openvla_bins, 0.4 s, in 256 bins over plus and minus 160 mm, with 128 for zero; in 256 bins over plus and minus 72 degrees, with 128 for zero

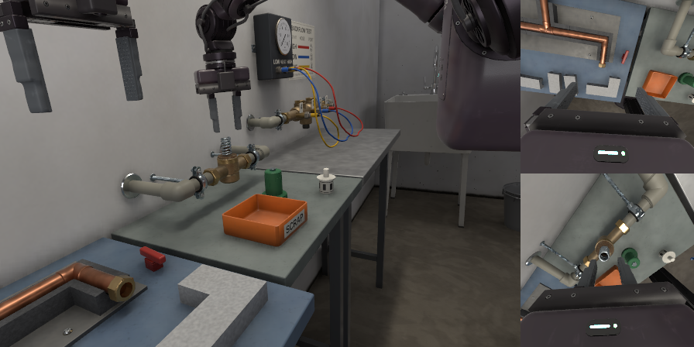R -74 -107 737, 8 95 29, 94 -17 30, 38. L -187 -88 369, 7 96 29, 43 -29 86, 110. Base. Camera 278, -7 -96 -28

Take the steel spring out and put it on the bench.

125 150 137 128 128 128 88 128 128 128 128 128 128 255 128 128 128
